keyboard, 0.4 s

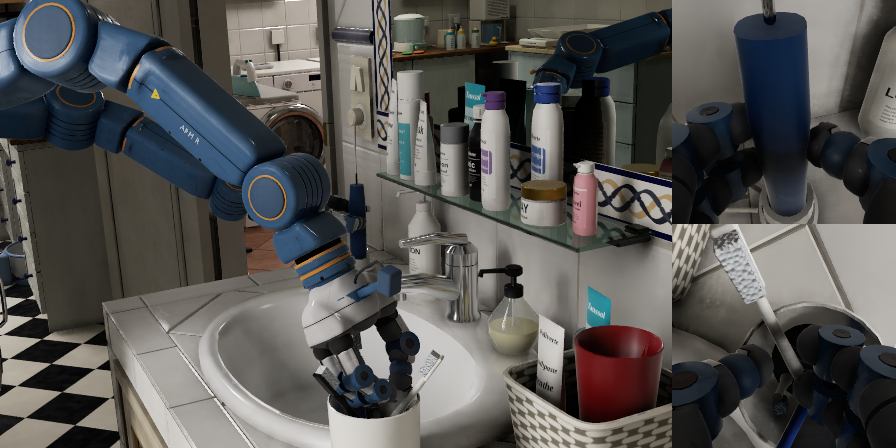R 28 401 851, 42 87 -26, -72 14 -68, 11, tips 0 -18 116, 15 16 117, -15 16 117. L 6 423 1561, 93 30 20, 21 0 -98, 23, tips 0 22 113, 15 -23 116, -15 -23 116. Camera 524, -1 27 96, 100 5 0

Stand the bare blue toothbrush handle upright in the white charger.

R> d3 r28 s6 L> x1 thumb 0 18 10 index 1 -18 11 middle 0 -15 8
